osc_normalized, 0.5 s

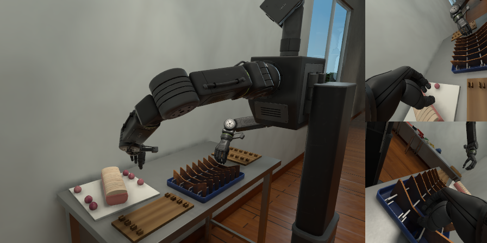R 390 -141 70, -3 4 -100, -20 98 4, 15, tips 13 26 105, 18 54 105, 4 53 105, -11 54 102, -24 55 91. L 433 371 194, 18 -18 -97, -69 68 -26, 16, tips 13 -25 105, 18 -54 105, 4 -54 105, -11 -54 102, -24 -55 92. Base. Camera -287 906 572, 67 -71 -23, -73 -69 2

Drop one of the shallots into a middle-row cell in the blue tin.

[0.087, -0.399, 0.403, 0.117, -0.045, -0.537, 0.62, 0.000, 0.000, 0.000, 0.000, 0.000, 0.000, 0.000, 0.000, 0.000, 0.000, 0.000, 0.000, 0.000, 0.000, 0.000, -0.001, -0.002, 0.001, 0.000, 0.000, 0.000, 0.61, 0.000, 0.000, 0.000, 0.000, 0.000, 0.000, 0.000, 0.000, 0.000, 0.000, 0.000, 0.000, 0.000, 0.000, 0.000, 0.000, 0.000, 0.000]
